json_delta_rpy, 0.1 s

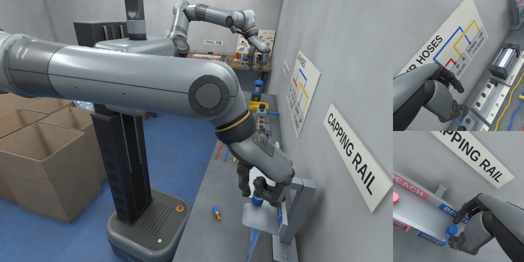R 573 -351 1067, -1 -2 -100, 100 1 -1, 14, tips 17 24 123, 25 67 125, 6 44 75, -13 40 67. L 438 327 1141, -1 0 -100, -95 30 1, 13, tips 17 -26 124, 25 -67 125, 6 -44 75, -13 -40 67. Base. Camera 565 -643 1358, -33 79 -51, 91 41 3

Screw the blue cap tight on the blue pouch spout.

{"right": {"position": {"x": 0.2, "y": -0.2, "z": -1.7}, "rotation": {"roll": -0.2, "pitch": -0.4, "yaw": 1.0}}}
